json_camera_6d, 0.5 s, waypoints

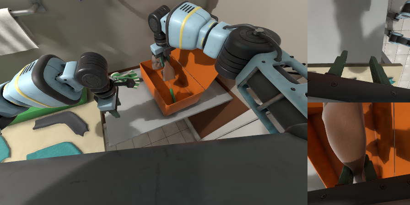R 65 -219 573, 20 46 86, 88 -47 5, 21. L -156 29 443, 0 53 85, 12 84 -53, 50. Base. Head -6 57. Camera 1307, 0 -54 -84
{"right": {"position": [0.065, -0.219, 0.573], "rotation": [-0.434, -0.749, 0.500, 0.879, -0.473, 0.055], "gripper": 0.021}, "left": {"position": [-0.156, 0.029, 0.443], "rotation": [0.993, -0.103, 0.065, 0.122, 0.839, -0.530], "gripper": 0.050}, "base": [0.000, 0.000, 0.000], "head": [-0.101, 0.999]}

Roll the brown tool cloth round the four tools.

{"right": {"position": [0.052, -0.232, 0.538], "rotation": [-0.433, -0.752, 0.496, 0.874, -0.485, 0.027], "gripper": 0.017}, "left": {"position": [-0.156, 0.030, 0.443], "rotation": [0.993, -0.103, 0.065, 0.122, 0.839, -0.530], "gripper": 0.050}, "base": [0.000, 0.000, 0.000], "head": [-0.101, 0.999]}
